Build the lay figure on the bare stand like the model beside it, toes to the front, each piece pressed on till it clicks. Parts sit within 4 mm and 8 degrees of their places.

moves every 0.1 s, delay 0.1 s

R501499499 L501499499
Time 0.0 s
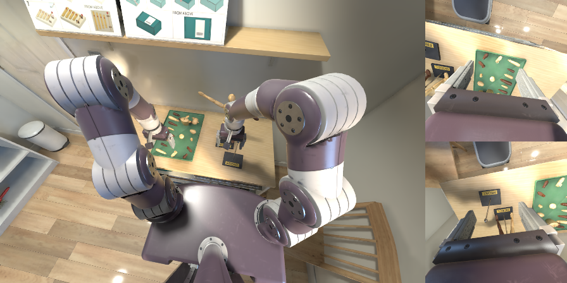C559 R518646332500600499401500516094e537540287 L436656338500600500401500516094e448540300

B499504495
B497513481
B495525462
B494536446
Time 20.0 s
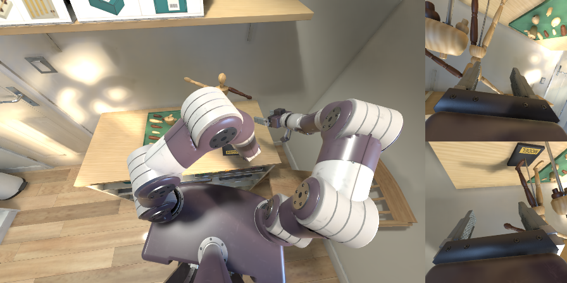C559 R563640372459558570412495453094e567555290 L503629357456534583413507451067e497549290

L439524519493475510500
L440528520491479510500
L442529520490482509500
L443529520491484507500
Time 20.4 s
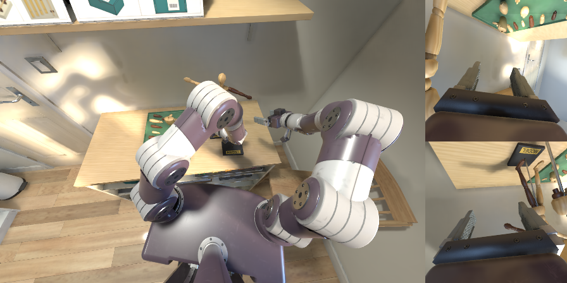C559 R563640372459558570412495453094e566555290 L478640366427534560434490425067e497557305

L444530520492486506500
L444530521493488503500
L446530522495488500500
L446530523497487497500
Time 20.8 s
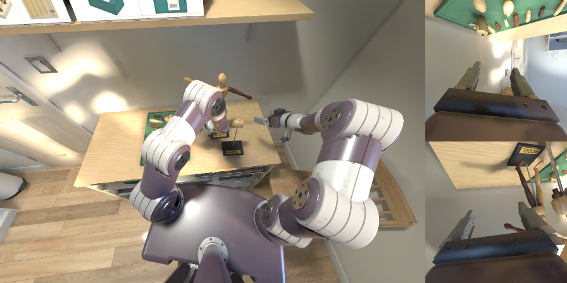C559 R563640372459558570412495453094e567555290 L456652374415534540451477416067e491568322

L449531524499485494500
L453530528501484491500
L461528531504483490500
L473523534506484489500
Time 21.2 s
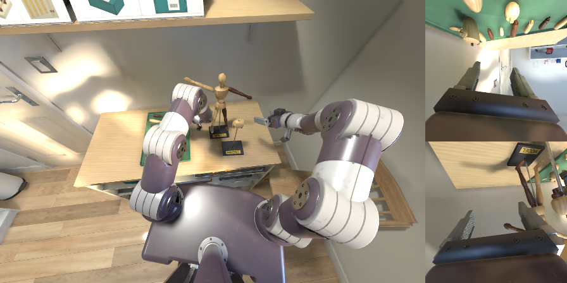C559 R563640372459558570412495453094e567554289 L436664385411542519470480407067e479580336

L487518538508486490500
L502511537509489491500
L512506531508492493500
L517505525507495495500
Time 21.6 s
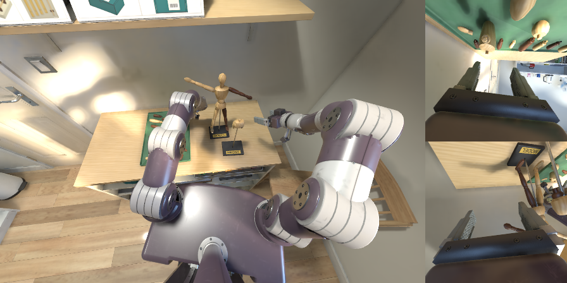C559 R563640372459558570412495453094e567554289 L432671399415552506488493401067e472593343

L516506518506497496500
L511509510
L505514505502500499500
L501514501
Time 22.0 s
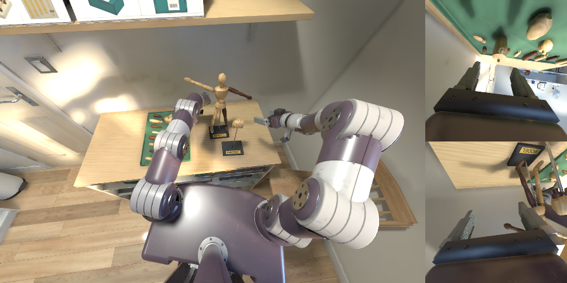C559 R563640372459558570412495453094e567554289 L438675406417556506492499400067e474603345

hold
L499501499
hold
hold
L500499499
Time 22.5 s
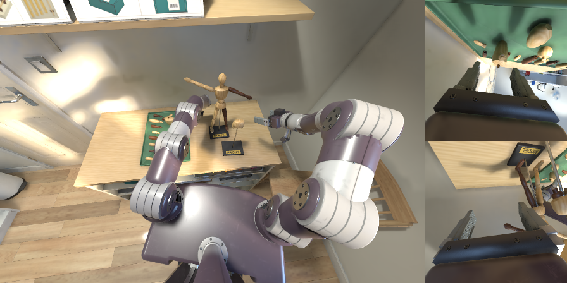C559 R563640372459558570412495453094e567554289 L438678406417556506492500400067e474607346

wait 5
L500499498
hold
hold
L500499499
hold
L499499499500500500491
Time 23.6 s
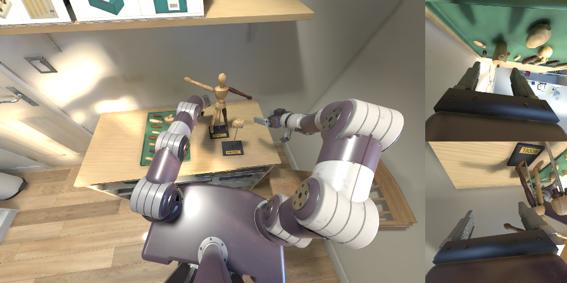C559 R563640372459558570412495453094e567554289 L438678406417556506492500400067e474607346

L496501497
L493504495
L491506494499500501500
L490506494
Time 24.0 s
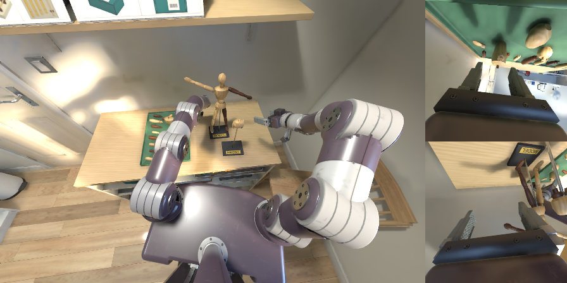C559 R563640372459558570412495453094e567554289 L437679405417556506492500400058e473607346

L486509496
L482511499
L479513501
L479513501
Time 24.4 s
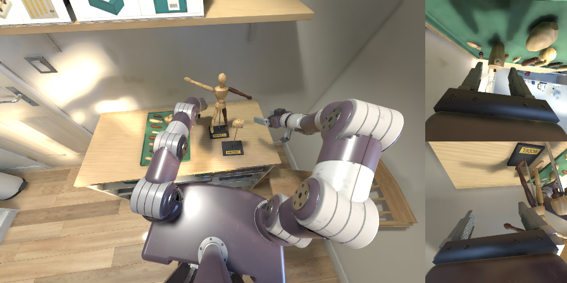C559 R563640372459558570412495453094e567554289 L431683404417555506492499400058e470609346

L479513501
L480512501
L485508500
L491504499
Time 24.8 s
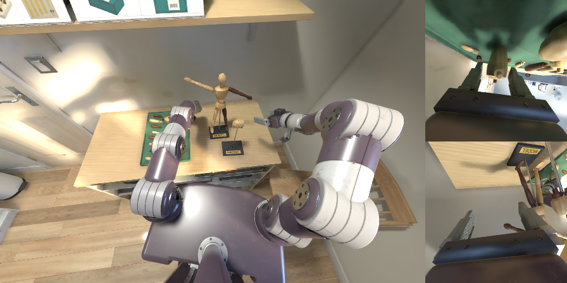C559 R563640372459558570412495453094e567554289 L423689405417555505492499400058e465614347

L496502499
L499500499
hold
hold
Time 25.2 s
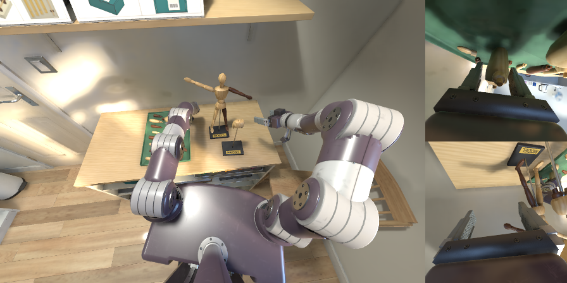C559 R563640372459558570412495453094e567554289 L420690405417555506492499400058e464616347

L500499499500500500460
L500499499500500500460
L500499499500500500460
hold
hold
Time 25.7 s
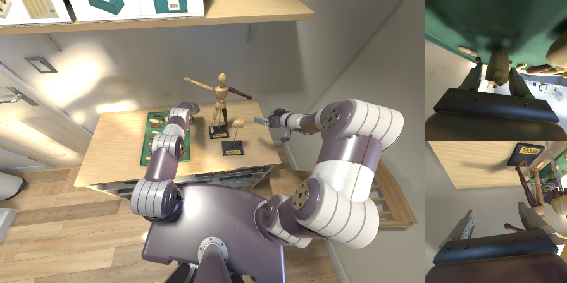C559 R563640372459558570412495453094e567554289 L420690405417555506492499400057e464616347

L500499499500500500460
R499501498500499499500 L500498499500500500490
R494508492497495495500 L501492498500500500490
R488518484493489490500 L502486498500500500490
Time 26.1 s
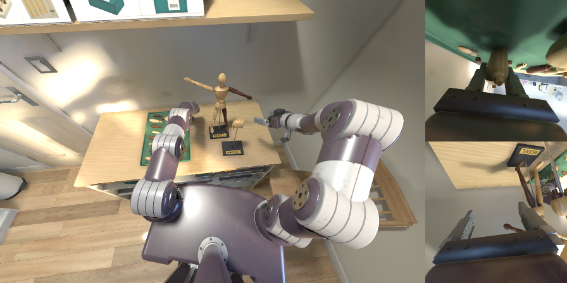C559 R563641371459559569412495452094e567554289 L420690405417555506492498400042e464616347

R483528476489483483500 L503481498
R481534469488477478500 L502481497
R482537465488472474500 L502486494
R484537464489469473500 L502493489498499501500
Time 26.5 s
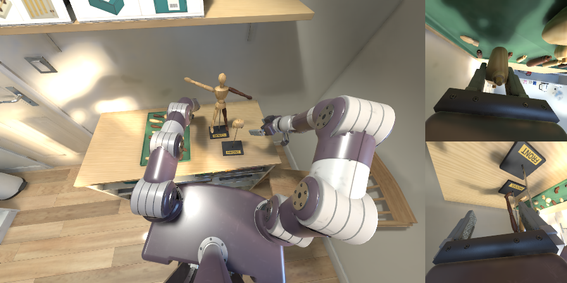C559 R556653361461579548429507430094e564554291 L421683405417555506492498400042e465609347

R485535465492466472500 L502499483497499502500
R484533467494463473500 L503502477496500502500
R482529471497460475500 L504503472496500503500
R480527476500457476500 L504502468496499503500
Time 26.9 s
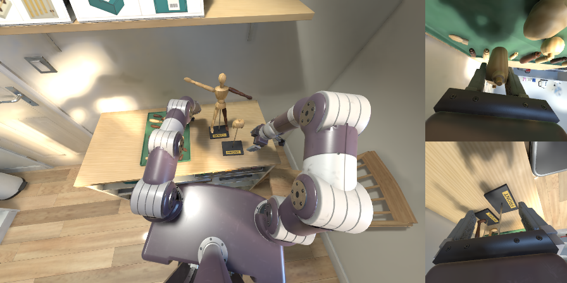C559 R550666349476594525471517406094e557554296 L423683399416553504492495400042e466604346

R476525480503455479500 L503496467497498503500
R473523485505454482500 L503490468499497503500
R471522488508454484500 L502486470501494501500
R470520492510454486500 L502484473503492499500
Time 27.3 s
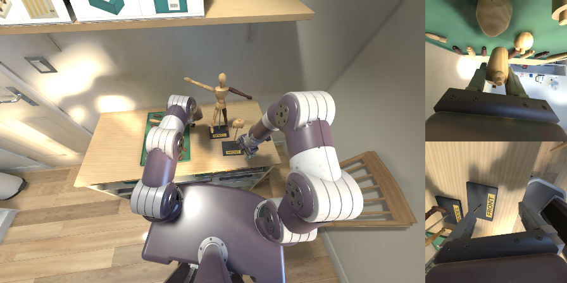C559 R541677341493598518539519410094e546557301 L424682386413550501494491401042e469597344

R467518497512454488500 L501483477504490498500
R464516503513455490500 L501486481504490497500
R462512508515459494500 L501493486504491497500
R462509511516464498500 L501499490503493497500
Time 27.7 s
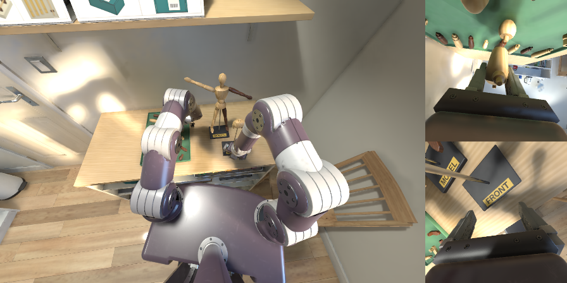C559 R525686340494595532592518465094e535563304 L425676376415553493507497400042e469588341

R462506511515469502500 L501505495502496498500
R461503512514472504500 L500507498
R457501512515472507500 L500505499
R452500511515471510500
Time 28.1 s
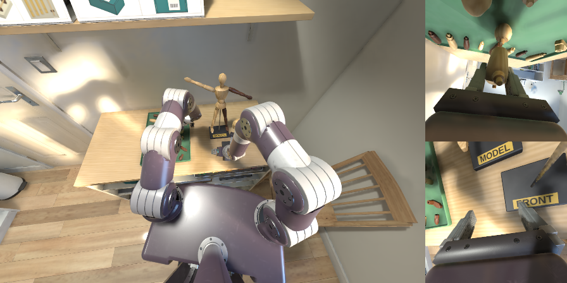C559 R509689345475586544597522512094e529571305 L425678375417555490512499401042e468588341

R446498509516470513500
R442495508516469515500
R440492504516468517500
R440490500516468519500
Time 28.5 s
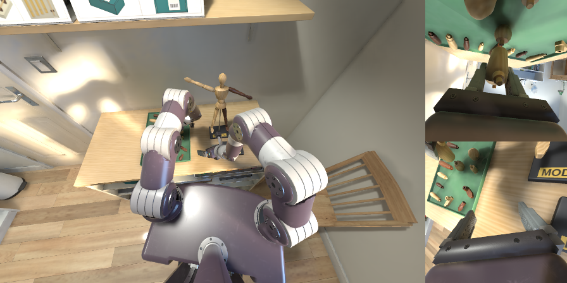C559 R485688349441568543576530558094e526580309 L425678375417555490511499401042e468588342

R442490495515468520500
R443490492514469520500
R445490490512469520500
R449491488511470519500
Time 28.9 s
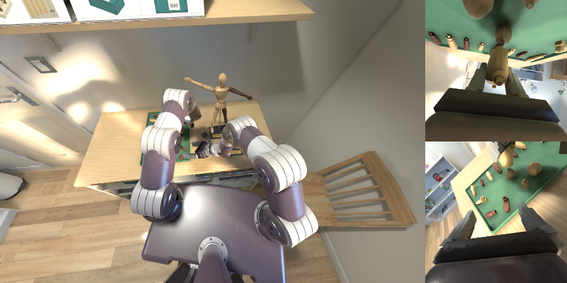C559 R459685346411541519533530590094e522594314 L425678375417555490511499401042e468588341

R457493487509474516500
R467495487507479513500
R478497489505484509500
R486498492504489506500
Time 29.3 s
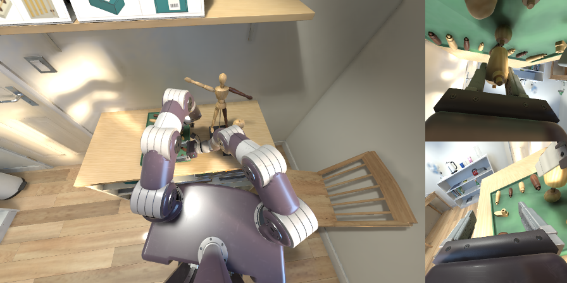C559 R442683340403521488492522597094e516610317 L425678374417555490511499401042e468588341

R493498497502494503500
hold
hold
hold
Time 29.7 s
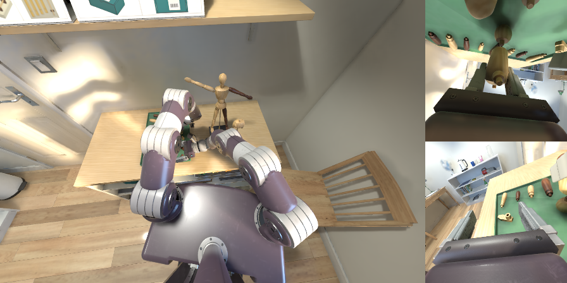C559 R439683338404517480484519597094e514615317 L425678375417555490511499401042e468588341

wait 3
L502499499
R502499500
hold
R502499499
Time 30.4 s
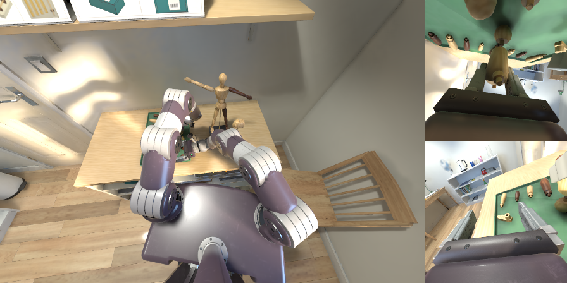C559 R439683339403517481484519597094e514615317 L425678375417555490511499401042e468588341

hold
hold
L501502498500500501500
L501505498500500502500
L501505498500500502500
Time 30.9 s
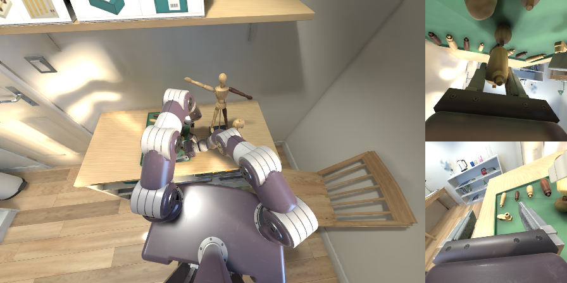C559 R440683339403517481484519597094e514615318 L425679375417555490512499401042e468589342

L501503499
L501503498
L501503498
L501503499
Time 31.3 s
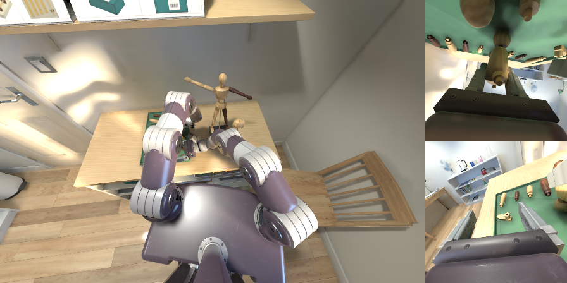C559 R440683339403517481484519597094e514615317 L425681374416553490512499401042e469592342

L501503499
hold
hold
hold
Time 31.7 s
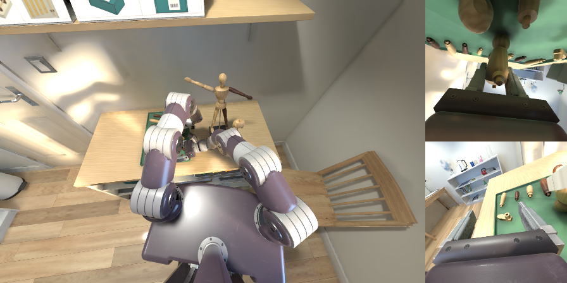C559 R440683339403517481484519597094e514615317 L425683374416553490512499401042e469593342

L500503499
L500507499
L500509499
L499511499500500499500
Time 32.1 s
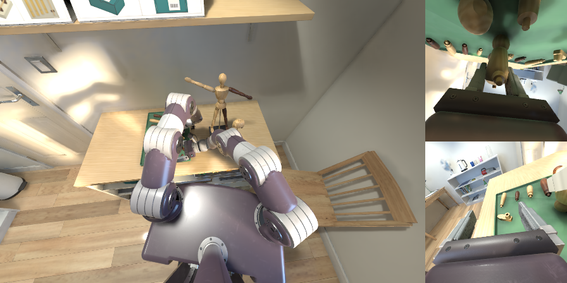C559 R440683339403517481484519597094e514615318 L425683375416553490512499401042e469594343

L499512499
L499511499
L499507498
L499503498
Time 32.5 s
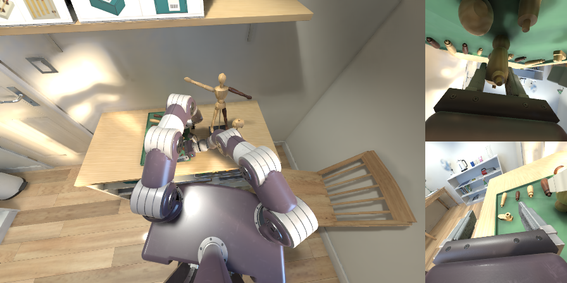C559 R439683340403517481484519597094e514616319 L425683376415552490512500401042e469595344

L500498498
L500494498
L501488498500500500500
L501485498
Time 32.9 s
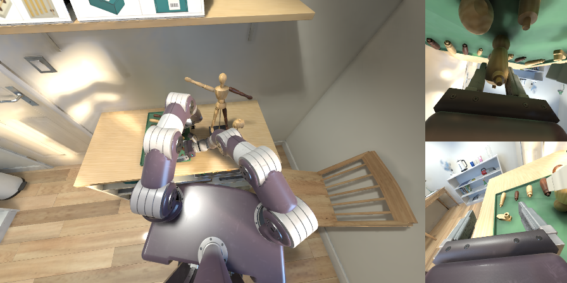C559 R440683339403517481484519597094e515615317 L426683374416554490512499401042e469593342

L501489498
hold
hold
hold
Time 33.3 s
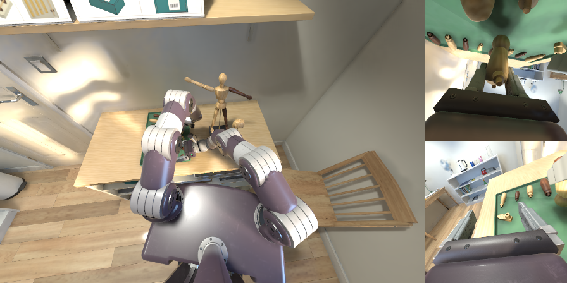C559 R440683339403517481484519597094e514615318 L425679374416554490512499401042e469590342

hold
hold
R507497496497501500500 L501486499
R515495493494501500500 L501472500501501501500
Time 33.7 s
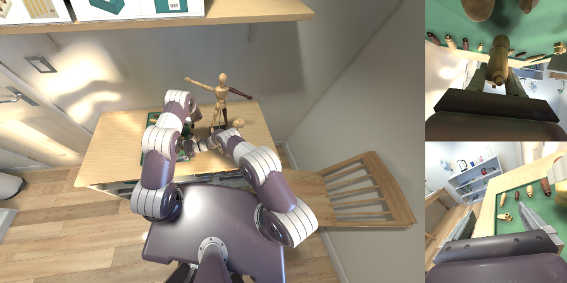C559 R440683339403517481484520597094e514615317 L425679374416554490512499401042e469590342

R522493489491502499500 L501456504505505504500
R527491487488503499500 L501445507509510508500
R531489485485504500500 L502438511513514510500
R535487483482506500500 L503434513516517510500
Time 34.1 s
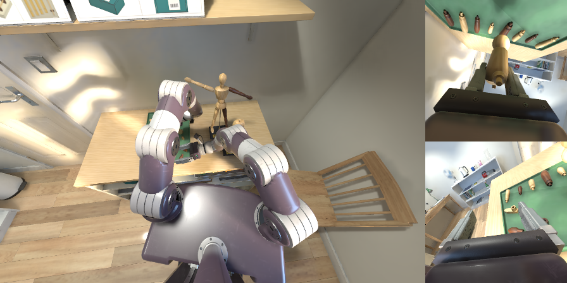C559 R449680335403516482489534593094e518610318 L426660377412548503501509400042e470577336

R537486483481508499500 L505434514518518508500
R538484485481509499500 L507433513519519507500
R539484487482509499500 L510433513520520505500
R540483490483510499500 L513432513521522504500
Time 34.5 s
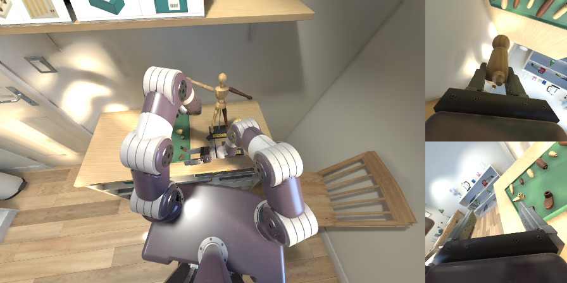C559 R462675329401513489498554584094e526601318 L427636383413535534476529407042e469559323

R540483493485510498500 L517433512521523503500
R540482495487510497500 L522435511521524503500
R540481498488511497500 L528436511521525502500
R540479500490511497500 L535437509521527502500
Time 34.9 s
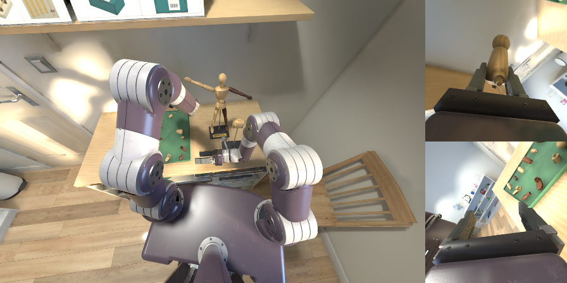C559 R481667327401516503514572568094e538591318 L436605389432514572444555437042e466545306

R539479503491511497500 L543441507520529502500e492484469
R538479506492511497500 L549446506518531502500
R536480508492511497500 L556452504516532502500
R533480510492511498500 L560459502514533504500
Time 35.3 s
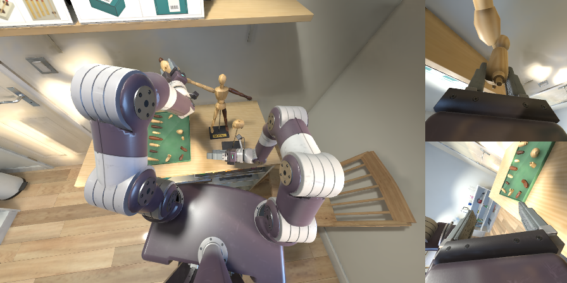C559 R495661328403521515526579556094e552580314 L451585393463493593427565476042e462539292

R533480512492512498500 L565466499511534505500
R534479514492513498500 L568473497509535507500
R536478516492514498500 L569481492506535510500
R536478517493515498500 L567490489504534512500
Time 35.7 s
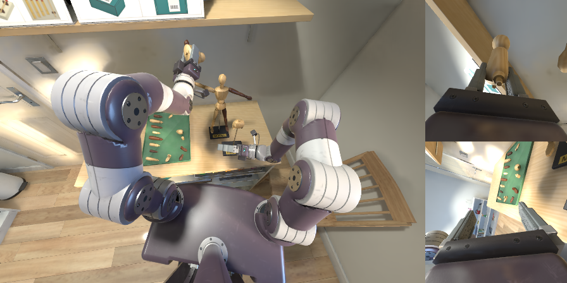C559 R509653333408526529537583541094e561569307 L478571393510477597424560523042e460537286

R536479518493515498500 L564499484501534516500
R534479517494514498500 L560507481500533519500
R530481515495512498500 L553515478499531522500
R526483513496511499500 L546523475499529524500
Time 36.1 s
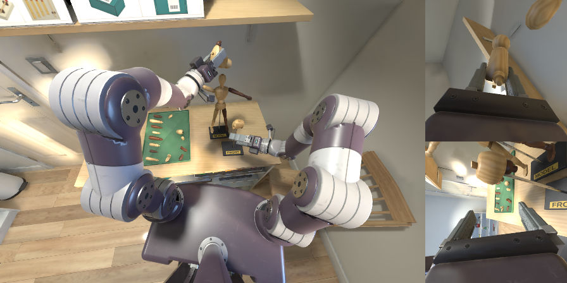C559 R524644340416532544546586524094e567559299 L505570386558482580433544559042e460537287

R522485510497509499500 L540529472499528526500
R519487508498507499500 L535534471500527527500
R514490505499506499500 L531538470501527528500
R511492504499505499500 L527541469502527528500
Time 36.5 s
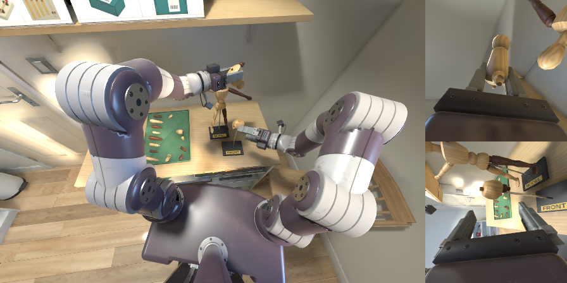C559 R534638345424536554550586513094e568553293 L524584374588514546452522585042e460536290

L522541468502526527500
L516539470503524524500
L511535475503521521500
L507530481503517517500
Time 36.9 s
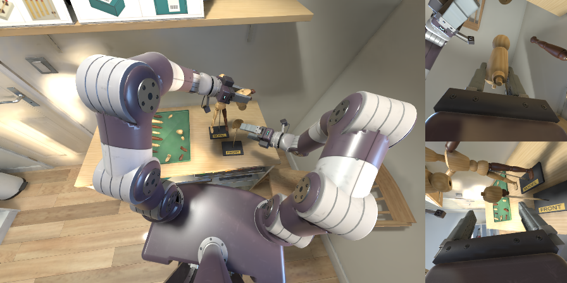C559 R536636346426537556551586510094e568551290 L532599362589543518477507597042e463537295

L503525489502510510500
R500499499 L501520495501504504500
L500511498
hold
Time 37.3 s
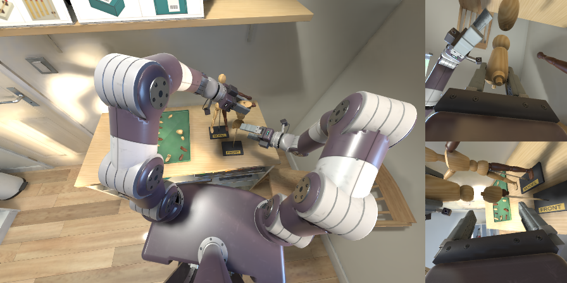C559 R536636346426537556551585510094e568551290 L534611357582557505493502600042e466539299

L499499499
hold
L499499499
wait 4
R498500498 L498499499
hold
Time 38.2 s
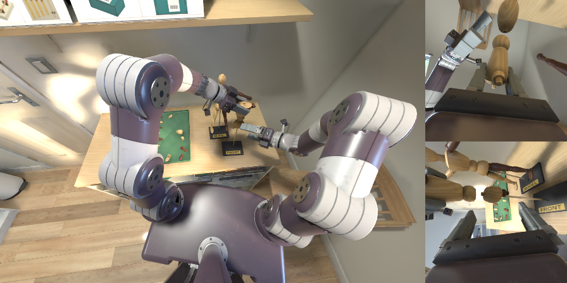C559 R536636346426537556551585510094e568551290 L534612357582557505493502600042e467539299

R498499499
hold
hold
Re498503495 L499501500e499507499
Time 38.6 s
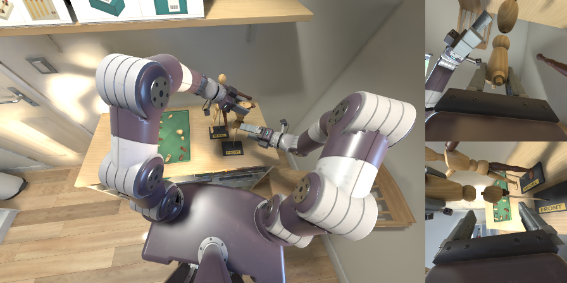C559 R536636346426537556551585510094e568551290 L533612357582557505493502600042e466539299

L498504500
L497505501
L497504501501501500500
L498505501
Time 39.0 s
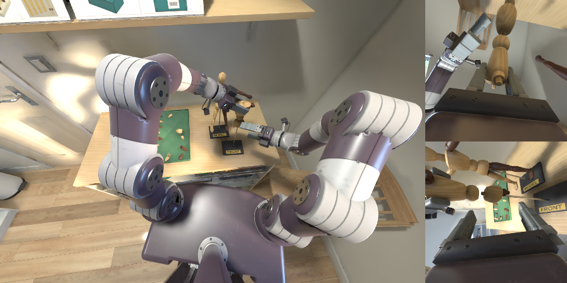C559 R536634346426537556551585510094e567549289 L533611357582557505493502600042e466539299

L499503500500500500500
L500503499
L500504498
L499505499
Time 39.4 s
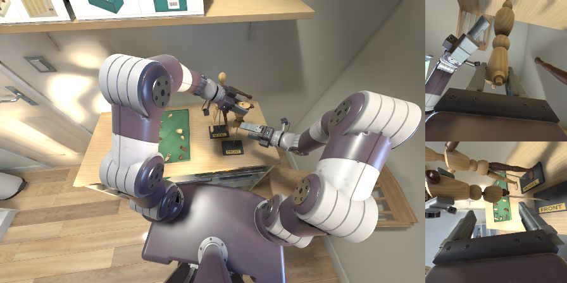C559 R536635346426537556551585510094e567550289 L533613358582557505493502600042e467540300

L500507499
hold
hold
L500504499
L500500499
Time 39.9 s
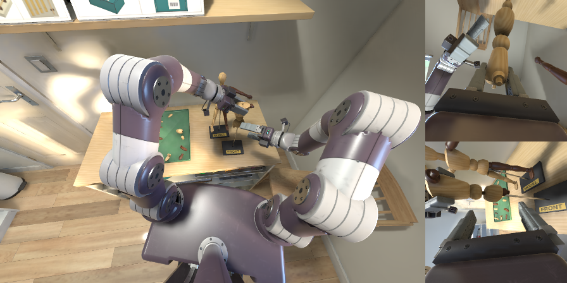C559 R536635346426537556551585510094e567550290 L533613358583556505493501600042e467540302

L499496499
L499493498
L499493498
hold
